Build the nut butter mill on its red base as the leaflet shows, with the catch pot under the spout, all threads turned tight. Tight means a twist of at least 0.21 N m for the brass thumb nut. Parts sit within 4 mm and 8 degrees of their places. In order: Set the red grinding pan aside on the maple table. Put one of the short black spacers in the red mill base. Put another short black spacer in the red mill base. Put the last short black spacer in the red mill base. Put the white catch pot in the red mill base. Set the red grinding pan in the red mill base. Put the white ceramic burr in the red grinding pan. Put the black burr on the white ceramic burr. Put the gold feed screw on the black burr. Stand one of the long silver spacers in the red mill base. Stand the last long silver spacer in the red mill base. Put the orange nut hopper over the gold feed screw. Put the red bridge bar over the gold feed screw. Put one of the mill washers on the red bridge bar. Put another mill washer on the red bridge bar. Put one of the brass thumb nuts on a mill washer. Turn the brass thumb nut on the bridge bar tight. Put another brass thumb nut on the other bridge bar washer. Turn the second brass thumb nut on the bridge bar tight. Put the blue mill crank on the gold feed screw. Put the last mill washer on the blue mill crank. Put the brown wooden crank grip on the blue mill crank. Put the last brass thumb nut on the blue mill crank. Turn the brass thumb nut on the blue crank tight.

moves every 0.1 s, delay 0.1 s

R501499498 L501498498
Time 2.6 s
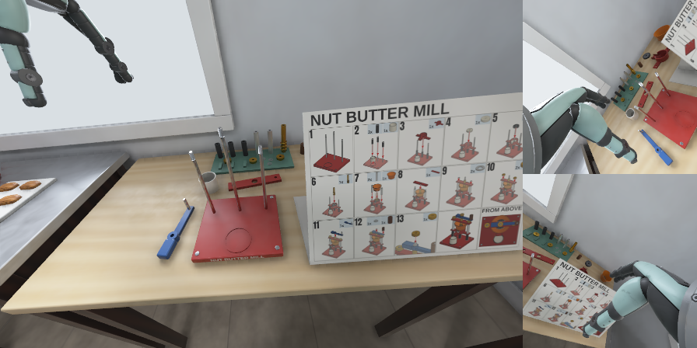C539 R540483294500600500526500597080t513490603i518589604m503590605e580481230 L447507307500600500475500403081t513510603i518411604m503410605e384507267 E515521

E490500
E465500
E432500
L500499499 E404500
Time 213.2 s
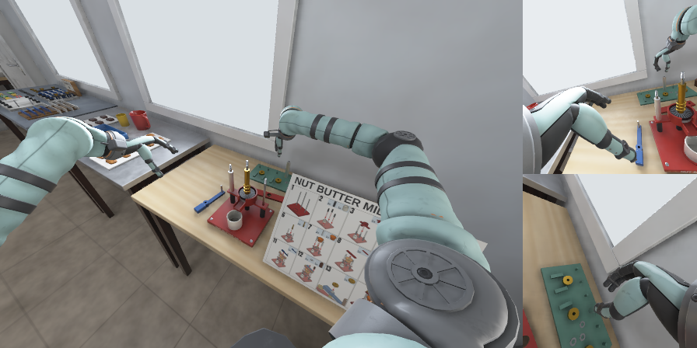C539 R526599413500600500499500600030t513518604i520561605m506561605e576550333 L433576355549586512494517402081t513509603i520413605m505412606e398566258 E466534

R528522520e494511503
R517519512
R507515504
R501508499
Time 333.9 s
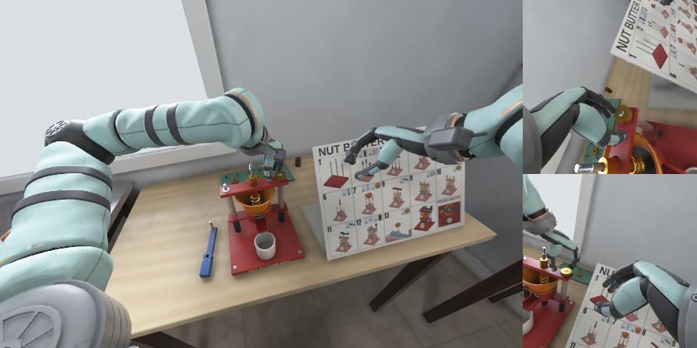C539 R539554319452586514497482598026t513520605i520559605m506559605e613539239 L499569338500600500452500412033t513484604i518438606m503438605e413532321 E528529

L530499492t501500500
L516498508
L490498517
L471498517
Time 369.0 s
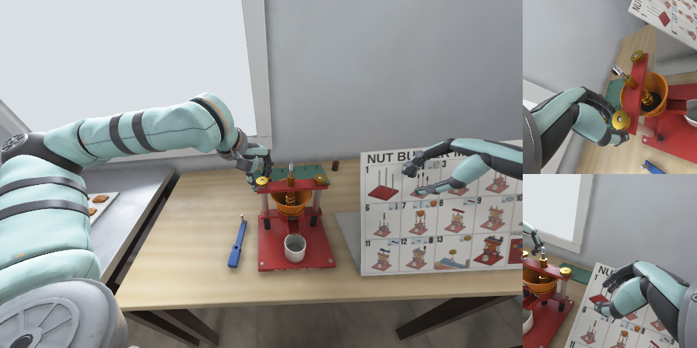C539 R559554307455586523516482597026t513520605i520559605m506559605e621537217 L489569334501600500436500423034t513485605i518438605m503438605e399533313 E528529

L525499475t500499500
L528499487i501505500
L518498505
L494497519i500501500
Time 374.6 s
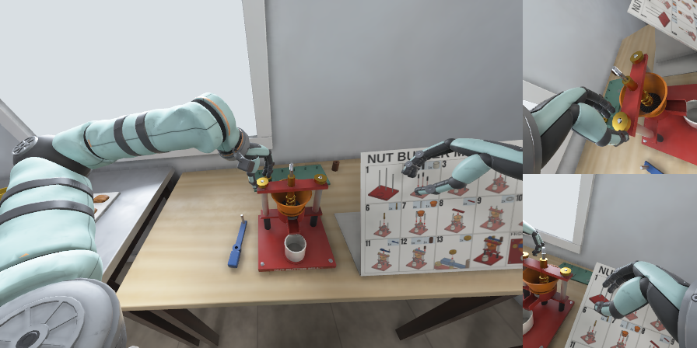C539 R559554307455586523516482597026t513520605i520559605m506559605e621537218 L491569334501600500436500423035t514486605i517438606m504438605e402536316 E528529

Lt500499500
hold
hold
L499498499
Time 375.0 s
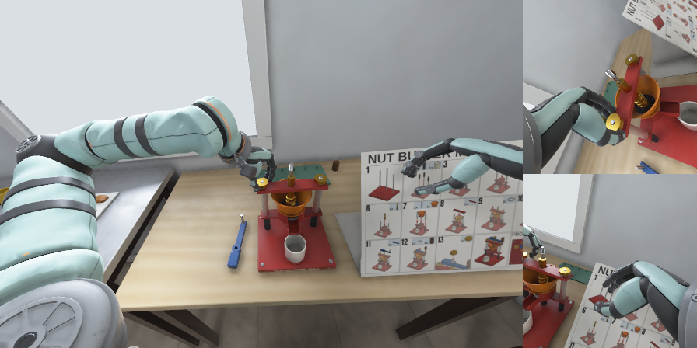C539 R559554307455586523516482597026t513520605i520559605m506559605e620537217 L492570331500600500436500423033t512483605i517438606m504438605e403535317 E528529

hold
hold
hold
hold
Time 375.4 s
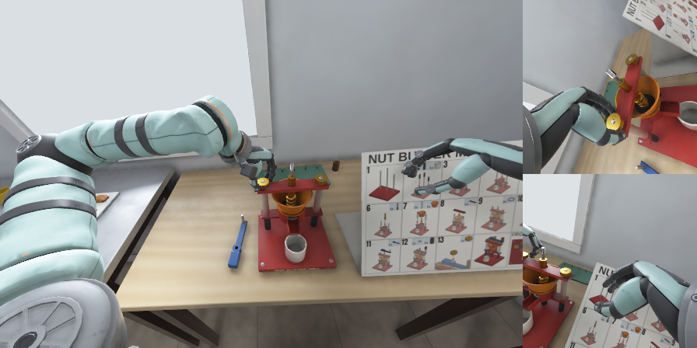C539 R559554307455586523516482597026t513520605i520559605m506559605e621537217 L493570331500600500436500423033t512483605i517438606m504438605e403535317 E528529

L500499498
hold
hold
hold
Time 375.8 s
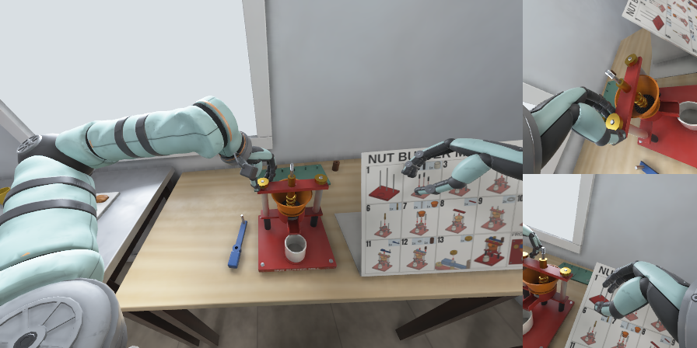C539 R559554307455586523516482597026t513520605i520559605m506559605e621537217 L493570331500600500436500423033t512483605i517438606m504438605e403535317 E528529

L490498501
L484497500
L500497489
L520498479
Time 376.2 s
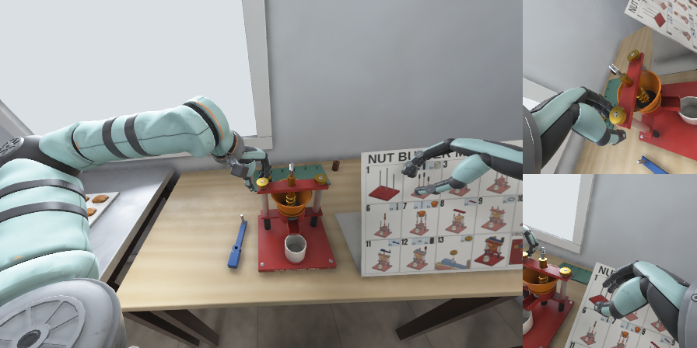C539 R559554307455586523516482597026t513520605i520559605m506559605e621537217 L489569331501600500436500423034t512483605i518435606m504438605e400535314 E528529

L525499489
L518499506
L496498519
L475498522
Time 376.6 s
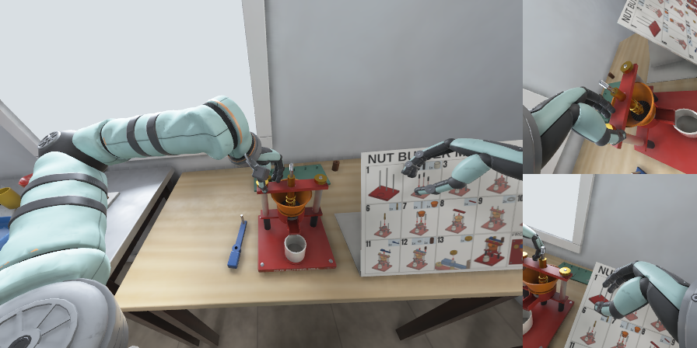C539 R559554307455586523516482597026t513520605i520559605m506559605e620537217 L497569330500600500436500423033t512483605i517438606m504438605e408536320 E528529

L472499509
L482499493t494495499
L505499479
L524498475t500499500
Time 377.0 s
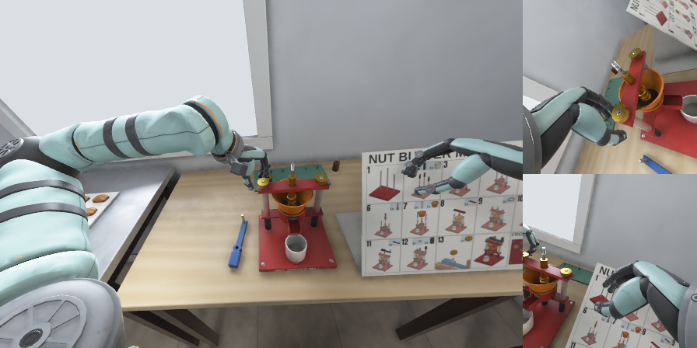C539 R559554307455586523516482597026t513520605i520559605m506559605e621537217 L489569332501600500436501423034t512484604i517436606m504438605e400535314 E528529

L527499488
L518498505
L495498518
L475498522
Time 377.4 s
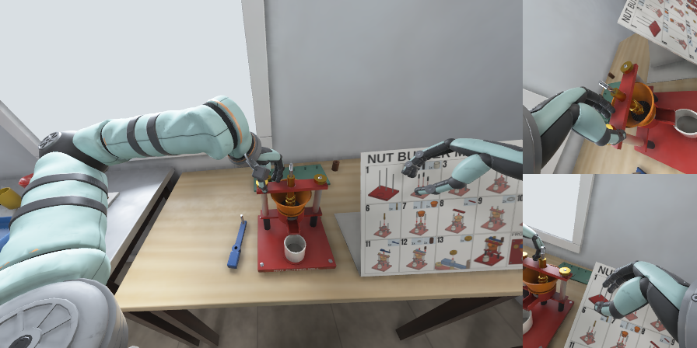C539 R559554307454586523516482597026t513520605i520559605m506559605e620537217 L495569332500600500436500423033t514484605i517438606m504438605e406536319 E528529

L472499509t498500500
L482499493t494495499
L505499480
L524498475t500499500
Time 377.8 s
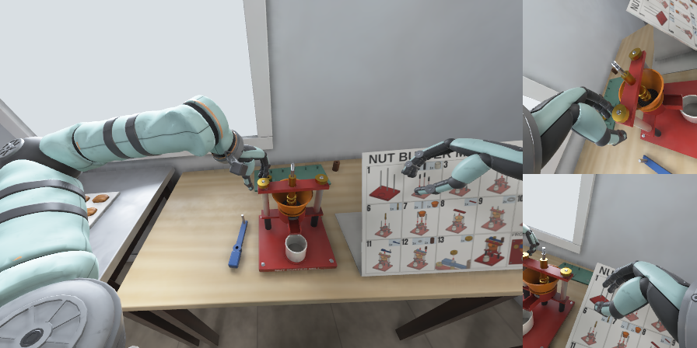C539 R559554307455586523516482597026t513520605i520559605m506559605e621537217 L489569332501600500436501423034t513484604i517436606m504438605e400535314 E528529

L527499487
L518498505
L495498519
L475499522
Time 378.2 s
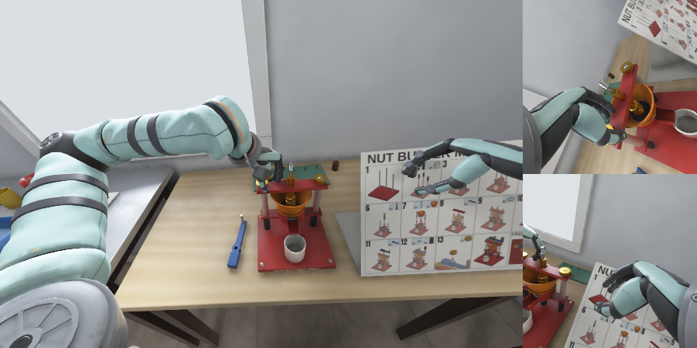C539 R559554307454586523516482597026t513520605i520559605m506559605e620537217 L496569332500600500436500423033t514484605i517438606m504438605e406537319 E528529

L472499509
L482499493t494495499
L505499479
L524498475
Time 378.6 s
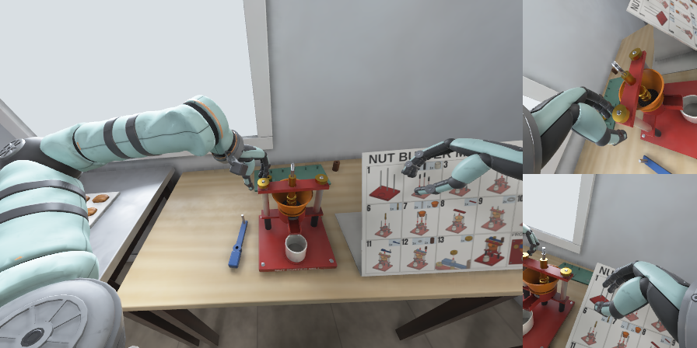C539 R559554307455586523516482597026t513520605i520559605m506559605e621537217 L489570332501600500436501423034t513484604i517436606m504438605e400535314 E528529

L527498488
L518498505
L495498518
L474499522
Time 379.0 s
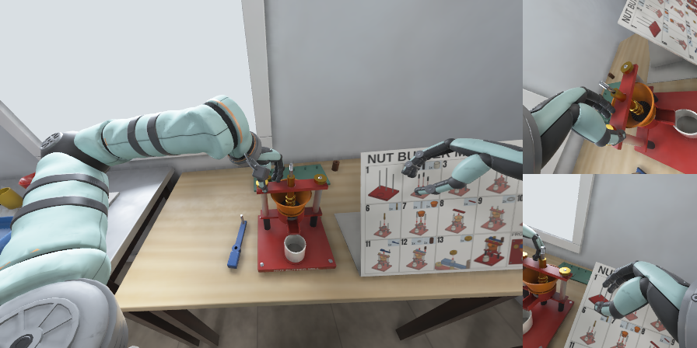C539 R559554307455586523516482597026t513520605i520559605m506559605e620537217 L497569330500600500436500423033t512483604i517438606m504438605e408536320 E528529

L471499509t498500500
L481499494t493497500
L504499481t496498500
L524499476t498499500
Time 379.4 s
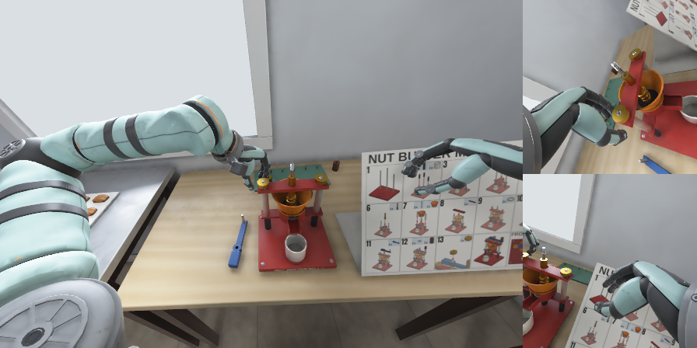C539 R559554307455586523516482597026t513520605i520559605m506559605e621537217 L489569332501600500436501423034t514484604i517437606m504438605e400535314 E528529

L528499487t499500500
L518498504
L494497518
L474498523
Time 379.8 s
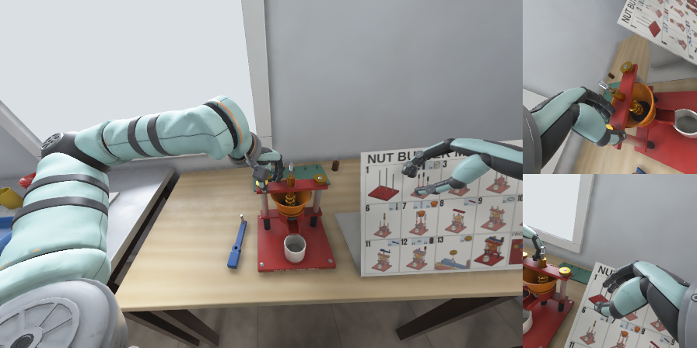C539 R559554307454586523516482597026t513520605i520559605m506559605e620537217 L497569330500600500436500423033t513484604i517438606m504438605e408537320 E528529

L472499509
L482499493t493494500
L505499479t498497500
L525499475t499499500
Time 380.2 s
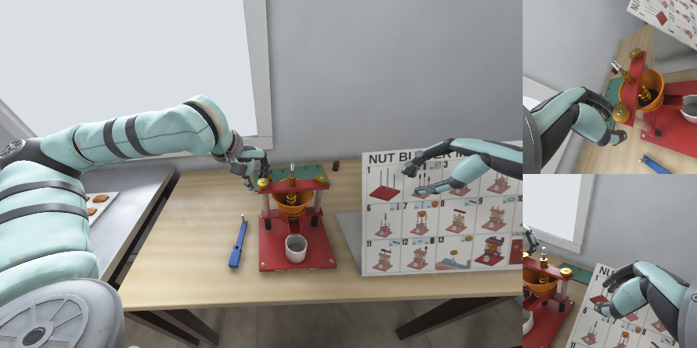C539 R559554307455586523516482597026t513520605i520559605m506559605e621537217 L490569331501600500437501423035t512483605i517434606m504438605e401536315 E528529

L528499487
L518497505
L494497519
L476499522
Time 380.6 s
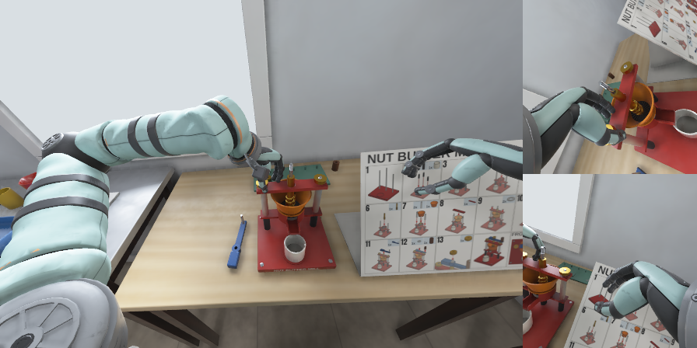C539 R559554307455586523516482597026t513520605i520559605m506559605e620537217 L497569330500600500436500423033t512483605i517438606m504438605e408537321 E528529

L482499507t499499500
L497500492t493494499
L505500490
Lt499499500
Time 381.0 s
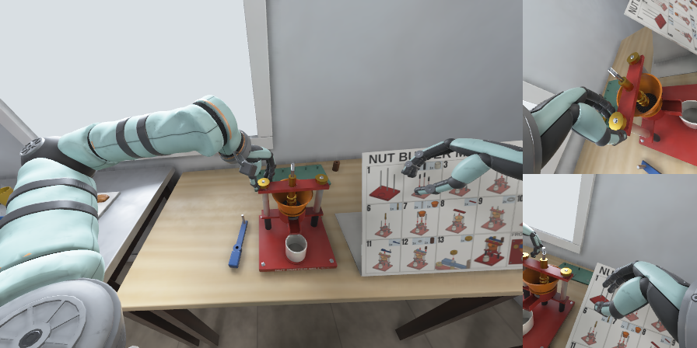C539 R559554307455586523516482597026t513520605i520559605m506559605e621537217 L493570332501600500436500423033t513484605i517438606m504438605e404537317 E528529

hold
Lt501500500
hold
L499499499
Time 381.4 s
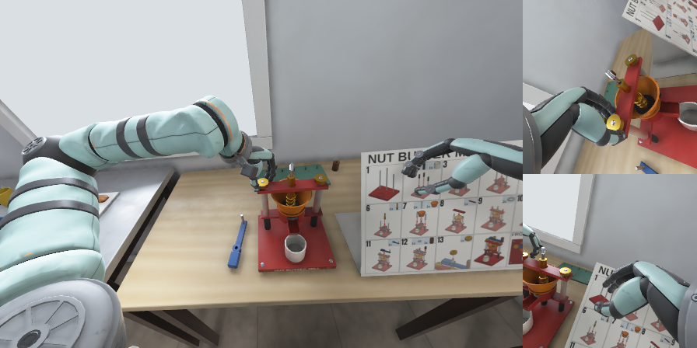C539 R559554307455586523516482597026t513520605i520559605m506559605e621537217 L493570331500600500436500423033t512483605i517438606m504438605e404537317 E528529

hold
hold
Lt500495500i500506500m500505500
hold
Lt500498500i500506500m500505500
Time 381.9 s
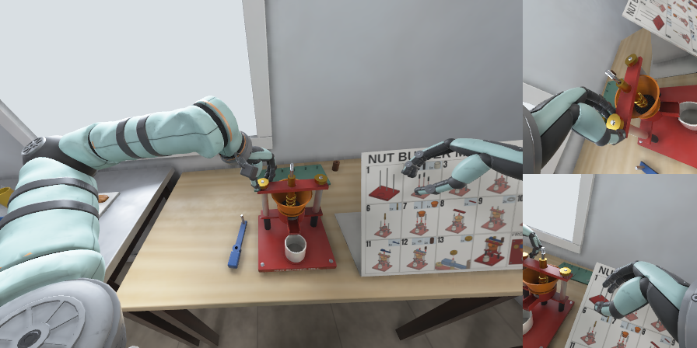C539 R559554307455586523516482597026t513520605i520559605m506559605e621537217 L493570331500600500436500423029t513482604i517441606m504440605e403537317 E528529

Lt500501500i500506500m500505500
Li500502500m500505500
Lt500499500i500502499m500500499
Lt501484497i500509497m500502499
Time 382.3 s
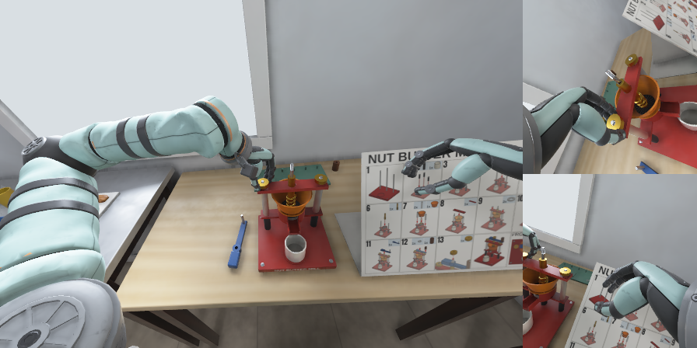C539 R559554307455586523516482597026t513520605i520559605m506559605e621537217 L493570331500600500436500423025t512483605i518445606m503445606e403537317 E528529

Lt503472491i499516494m500506497
Lt503469488i499519492m500509496
Li499520492
Lt504470488i500522491m501510496
Lt504469488m501510497
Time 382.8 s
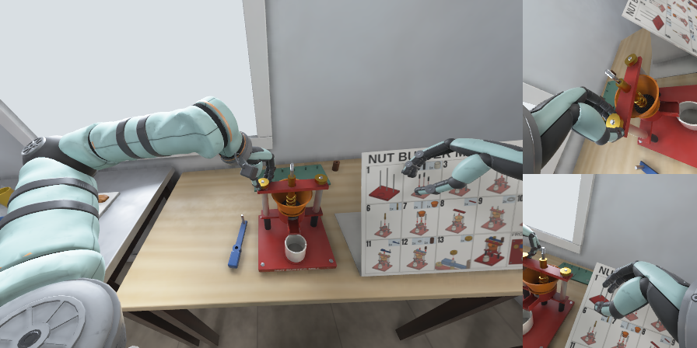C539 R559554307455586523516482597026t513520605i520559605m506559605e621537217 L493570331500600500436500423021t512479604i517445605m503445604e404537317 E528529

Lt505467486i499523490
Li495520491m500511496
Lt505467485
hold
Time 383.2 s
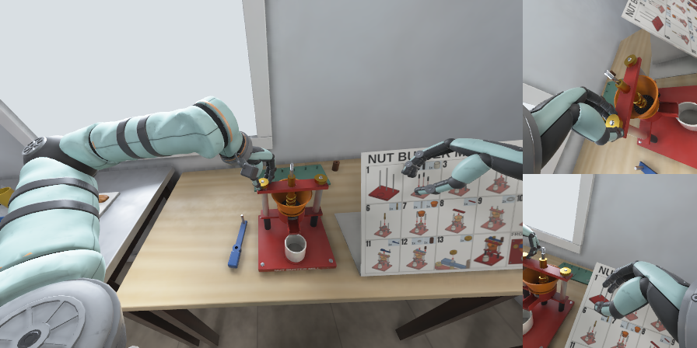C539 R559554307455586523516482597026t513520605i520559605m506559605e620537218 L493570331501600500436500423020t513479604i515447605m503445605e404537318 E528529

L496498501500505499500
L497498500500515500500
L498498500500522500500t499468486i503522491
L498498499500524500500
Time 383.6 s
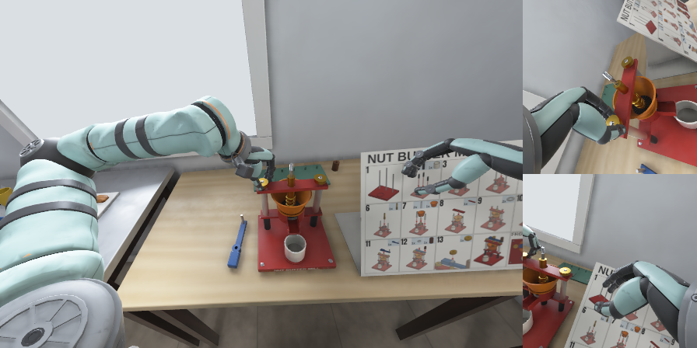C539 R559554307455586523516482597026t513520605i520559605m506559605e620537217 L493570331500600500428500430018t517478604i513447605m502446605e402537317 E528529

L499498499500524500500t495469486
L499498500500524500500
L499498500500525499500i495518492m502511495
L499498501500525499500t494471486i495514493m502512494
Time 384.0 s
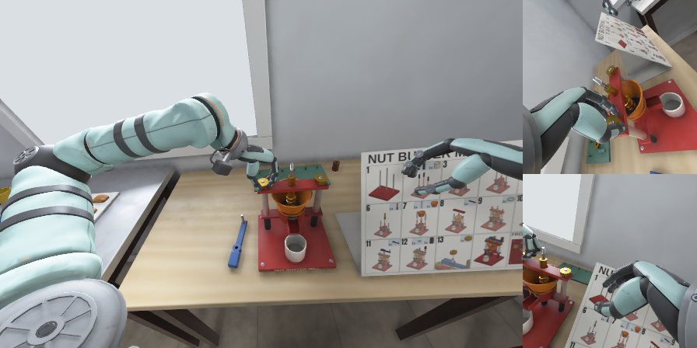C539 R559554307455586523516482597026t513520605i520559605m506559605e621537218 L493570331500600499407500464014t518475604i521452604m502446605e399541316 E528529

L499498502500519500500
L498498504501509500500t499472487i501518492m501510496
hold
hold
